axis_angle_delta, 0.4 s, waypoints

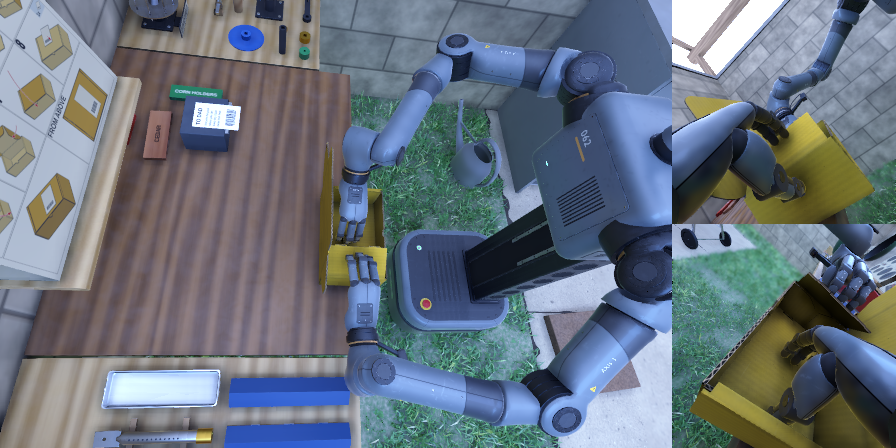R 553 -4 778, 2 1 -100, 3 100 1, 80, tips 17 -2 124, 28 95 124, 6 95 125, -17 95 121. L 551 154 846, 4 -75 -66, 2 66 -75, 61, tips 17 -8 124, 27 -85 125, 6 -86 125, -16 -86 121. Base. Camera 739 359 1636, -16 -38 -91, -99 3 16

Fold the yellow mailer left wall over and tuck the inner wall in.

right position: 0.0 -0.2 -1.3; rotation: 0.37 0.87 0.32 0.7; gripper: 6.6; thumb: -0.2 0.6 0.1; index: 0.0 0.0 0.0; middle: 0.0 0.0 0.1; ring: 0.0 0.0 0.0
left position: 0.2 -1.5 -1.5; rotation: 0.99 -0.11 0.08 15.6; gripper: 6.2; thumb: 0.0 0.0 0.0; index: 0.0 -0.1 0.0; middle: 0.0 0.0 0.0; ring: 0.0 0.2 0.0
base: 0.0 0.0 0.0
